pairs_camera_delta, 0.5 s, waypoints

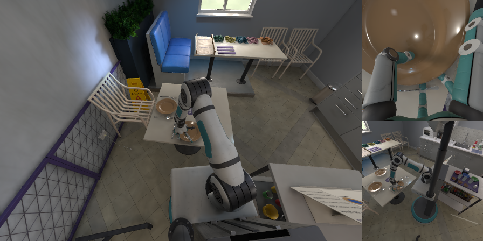R 2 120 1061, 5 56 83, -87 43 -25, 68, tips 0 -42 146, 113 -36 129, 23 34 147, -24 35 147, -111 -36 131. Base. Head -5 54. Camera 947, 0 -59 -81

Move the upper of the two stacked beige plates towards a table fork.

position x=+0 y=-29 z=-45 rotation rx=-0.2 ry=+0.0 rz=+0.0 grip=-31 thumb thumb_x=+0 thumb_y=+17 thumb_z=-6 index index_x=-6 index_y=+2 index_z=+5 middle middle_x=-9 middle_y=-15 middle_z=-5 ring ring_x=+10 ring_y=-15 ring_z=-5 little little_x=+3 little_y=+1 little_z=+3 | base forward=+0 left=+0 turn_left=+0.0 | head pan=-0.7 tilt=-0.1
